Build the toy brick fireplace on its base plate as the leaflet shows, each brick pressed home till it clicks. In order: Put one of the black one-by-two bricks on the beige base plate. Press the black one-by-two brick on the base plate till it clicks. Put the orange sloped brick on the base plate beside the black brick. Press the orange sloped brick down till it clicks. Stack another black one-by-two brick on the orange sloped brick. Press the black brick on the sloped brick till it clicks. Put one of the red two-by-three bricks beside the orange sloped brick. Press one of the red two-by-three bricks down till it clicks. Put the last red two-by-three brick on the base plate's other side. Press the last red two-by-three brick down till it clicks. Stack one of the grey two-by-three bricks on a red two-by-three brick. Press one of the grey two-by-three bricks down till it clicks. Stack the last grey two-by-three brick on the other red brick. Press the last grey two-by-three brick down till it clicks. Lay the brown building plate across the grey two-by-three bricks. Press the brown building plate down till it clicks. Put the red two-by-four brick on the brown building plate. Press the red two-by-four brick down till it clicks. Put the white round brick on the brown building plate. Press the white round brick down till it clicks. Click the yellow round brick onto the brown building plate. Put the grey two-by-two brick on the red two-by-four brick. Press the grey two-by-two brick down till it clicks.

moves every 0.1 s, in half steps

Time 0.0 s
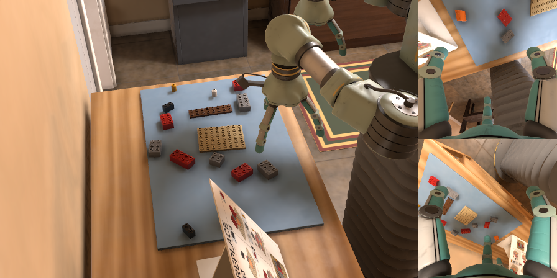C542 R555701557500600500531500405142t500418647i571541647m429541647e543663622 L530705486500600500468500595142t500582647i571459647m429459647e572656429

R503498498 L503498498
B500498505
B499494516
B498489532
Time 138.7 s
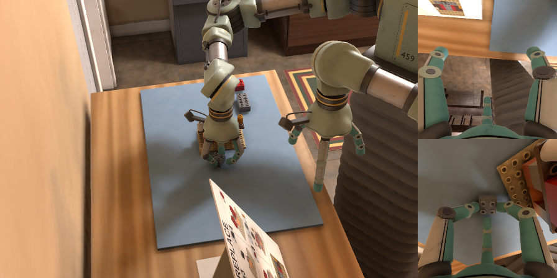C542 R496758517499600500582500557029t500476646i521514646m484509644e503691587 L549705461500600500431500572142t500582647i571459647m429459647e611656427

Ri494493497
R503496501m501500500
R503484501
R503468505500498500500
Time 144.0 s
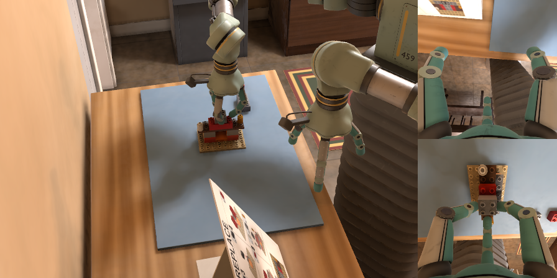C542 R499741542497600500541501591031t500474647i522514647m485509644e508678612 L549705461500600500431500572142t500582647i571459647m429459647e611656427

Rt500497500i503501499m496502500
R504490500t500495500i506502500m492504501
R504480500i504502500m491505502
R503470498
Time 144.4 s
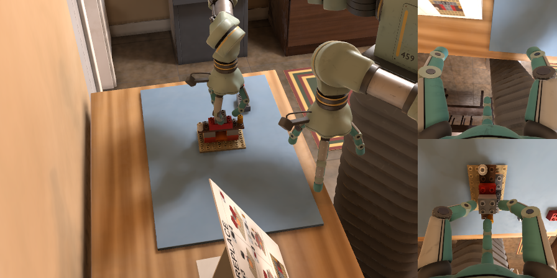C542 R499740542498600500541501591043t500469647i527516646m477513645e508677612 L549705461500600500431500572142t500582647i571459647m429459647e611656427

R502462499m495503502
R502462499t500505500i497498500m502499501
R496472500499500498500t500512500i490494500m509495501
R491484501t500512500i490494500m510494500
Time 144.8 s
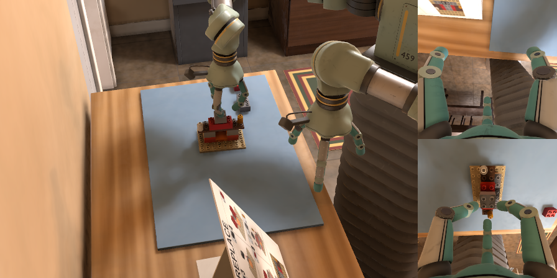C542 R499734542498600500541501591033t500476647i522513647m479512647e508675612 L549705461500600500431500572142t500582647i571459647m429459647e611656427

R484494500500500496500t500513500i490494500m511494500
R483498498i490494500
R487500498i496497500m505497500
R495500499t500504500i495497500m504497500
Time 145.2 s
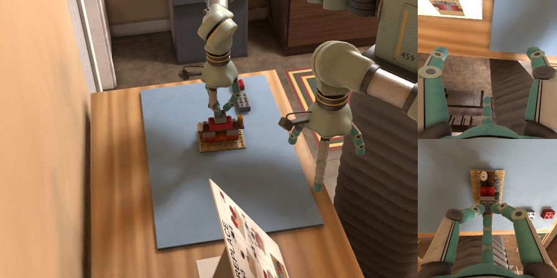C542 R496735542500600500541500591013t500486647i513507647m488507647e508675611 L549705461500600500431500572142t500582647i571459647m429459647e611656427

R502500499t500504499i496498498m505497498
Rt500511494i487493492m513492492
Rt500501500i498499500m501500500
hold
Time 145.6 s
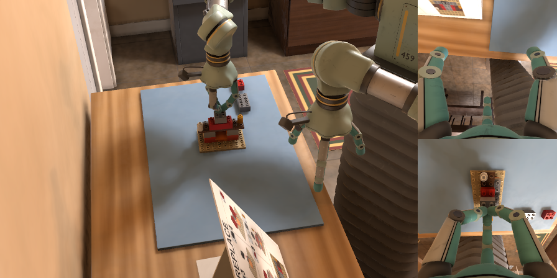C542 R496735542500600500541500591002t500491645i508505645m493504645e508675611 L549705461500600500431500572142t500582647i571459647m429459647e611656427

Rt500497502
Rt500502501i499499501m502499501
R503500501t500505500i496498500m504498500
R503504501m504497500
R503510501t500505500i495497500m504497500
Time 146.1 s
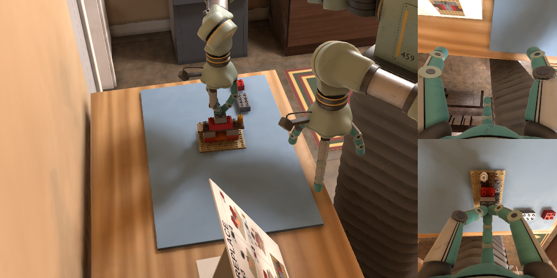C542 R496735542500600500541500591001t500492647i508504647m493504647e508676611 L549705461500600500431500572142t500582647i571459647m429459647e611656427

R503514501t500504498i495497497m505496497
R504518500t500505497i494496496m506496496
R503524501t500516491i482489487m518489487
R503530501t500525484i471483476m529483476
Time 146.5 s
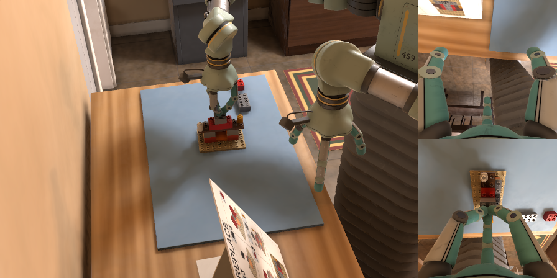C542 R496737541499600500541501591000t500494646i507504647m495504646e508676611 L550705461500600500431500572142t500582647i571459647m429459647e611656427

R504532502t500528480i466480468m533480468
R503532505m532479469
Rt500526482
hold
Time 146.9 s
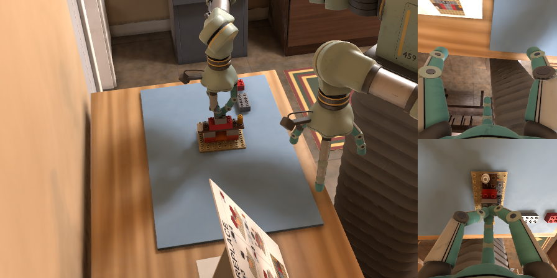C542 R496737541498600499541502591000t500497645i506504646m496506646e508677611 L550705461500600500431500572142t500582647i571459647m429459647e610656427

hold
R504518507
R504502507
R504476507
R506450506
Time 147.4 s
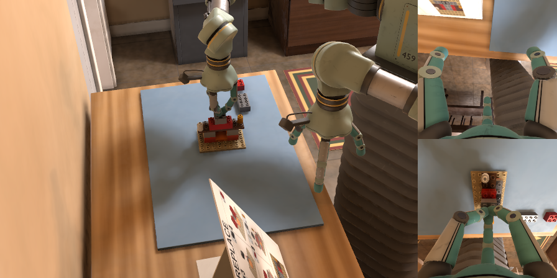C542 R496737541500600500541500591000t500496646i506504646m496504646e508677611 L549705461500600500431500572142t500582647i571459647m429459647e610656428

R517426506t500527481
R533416509t500526481i467481470m531480470
R556416514t500511491i481489484m518488484
R571418519t500481500i511506498m488505499
